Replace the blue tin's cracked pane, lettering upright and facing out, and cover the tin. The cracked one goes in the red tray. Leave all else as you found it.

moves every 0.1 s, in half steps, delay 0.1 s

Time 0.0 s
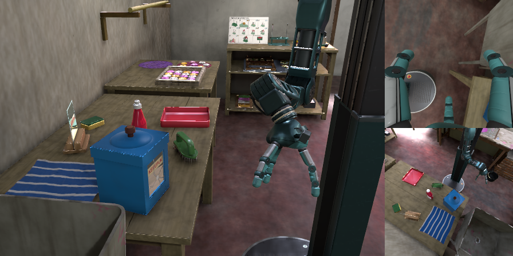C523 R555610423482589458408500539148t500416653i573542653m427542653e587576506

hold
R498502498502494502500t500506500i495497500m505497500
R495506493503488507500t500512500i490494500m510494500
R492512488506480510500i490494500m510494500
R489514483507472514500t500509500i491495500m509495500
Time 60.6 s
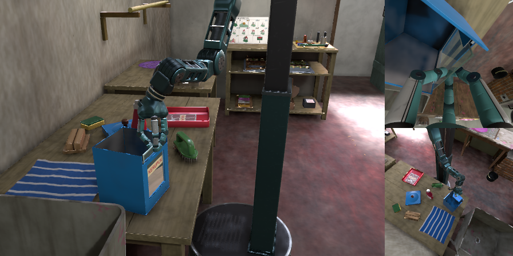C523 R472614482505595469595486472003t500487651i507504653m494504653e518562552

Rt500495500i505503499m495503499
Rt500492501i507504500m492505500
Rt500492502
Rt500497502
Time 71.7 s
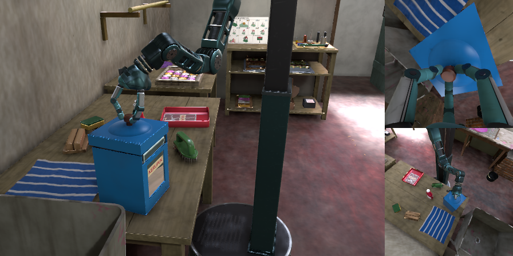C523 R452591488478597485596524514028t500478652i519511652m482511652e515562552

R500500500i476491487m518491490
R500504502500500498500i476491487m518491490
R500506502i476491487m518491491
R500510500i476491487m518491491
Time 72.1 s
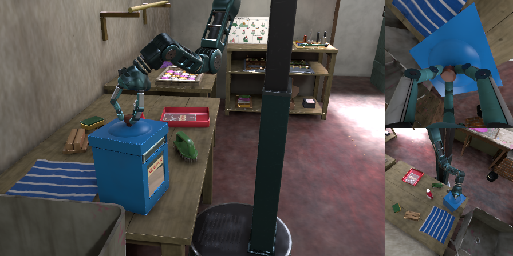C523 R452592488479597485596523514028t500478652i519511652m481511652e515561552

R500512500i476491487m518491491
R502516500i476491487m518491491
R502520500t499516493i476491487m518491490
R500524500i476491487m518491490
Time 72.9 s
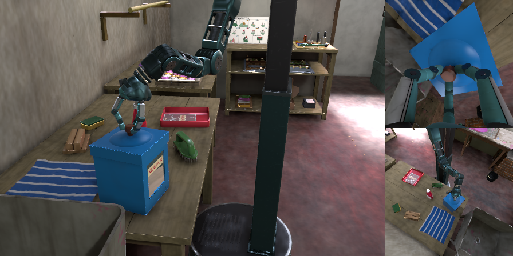C523 R452600488480597485597522514028t500478652i519511652m481511652e516563554

Ri475492487m519491490
Rt499516493i476492487m519491490
Rt499516493i476492487m519491490
Ri475492487m519491490
Rt500508497i487496495m510495496
Rt500499500i500500501m501500500
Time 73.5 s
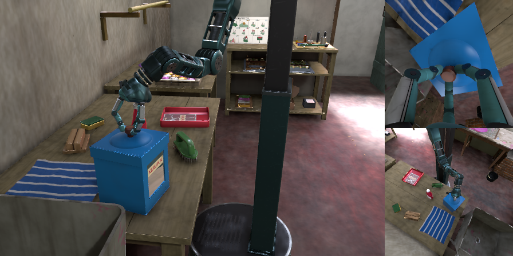C523 R452601488480597485596522514029t500477652i520511653m481511652e516563554

Ri501500500m499500500
Rt500499500i501501500m499501500
Rt500499499i501501499m498501499
Rt500498500i502501500m498501500
Rt500491500i509505500m491505500
Rt500489501i510506500m490506501
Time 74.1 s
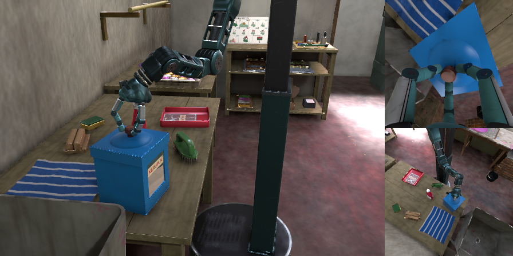C523 R452601488480597485597522514034t500474652i522513653m479512652e516563554

Rt500492500
Ri504502500
Rt500499500
R500500500
R500488500
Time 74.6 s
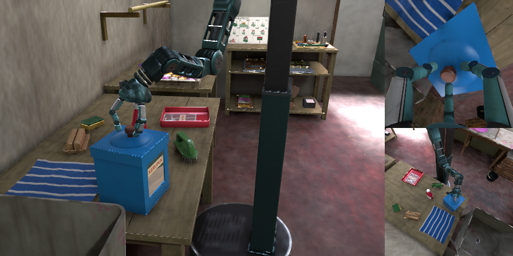C523 R452601488480597485597522514055t500465652i531518653m469518653e516563554

R500468500
R510450512t500497500i502501500m498501500
R526446532
R544450550m498501500
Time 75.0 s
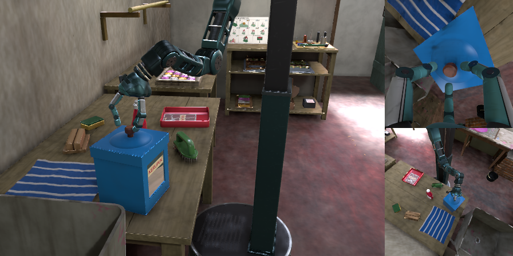C523 R453594490480597485596523514057t500463652i532518653m468518653e517564555

R554458562
R558464568
R558468568
R548474556
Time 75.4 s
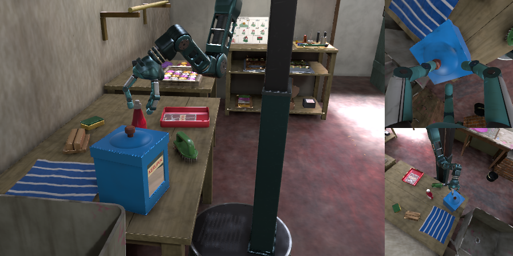C523 R463586501479597485596523513060t500461652i533519653m467519653e521568561

R536482542
R522490526
hold
hold
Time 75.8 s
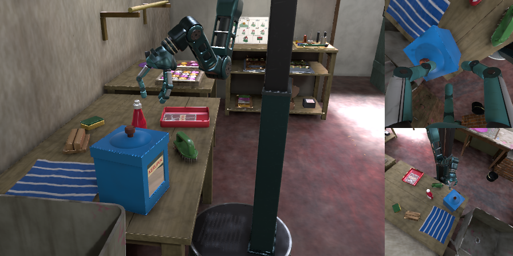C523 R471581511479597485596523514060t500461652i533519653m467519653e526571567

hold
hold
hold
hold
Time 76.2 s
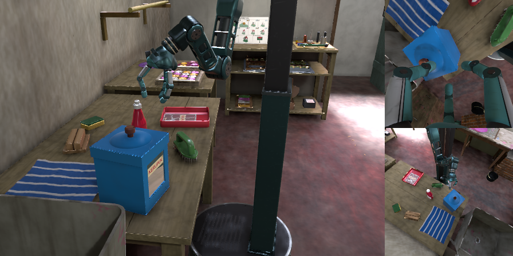C523 R471581511480597485597522514060t500461652i533519653m467519653e526571567

hold
hold
hold
hold
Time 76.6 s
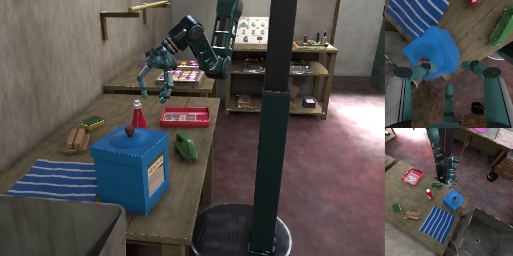C523 R471581511480597485597522514060t500461652i533519653m467519653e526571567

hold
hold
hold
hold
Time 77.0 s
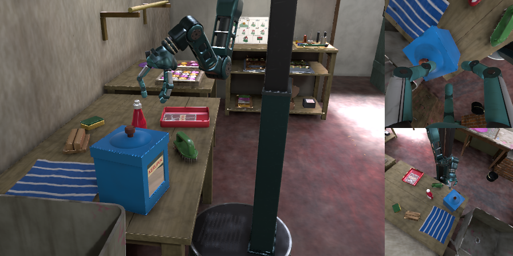C523 R471581511480597485597522514060t500461652i533519653m467519653e526571567

done
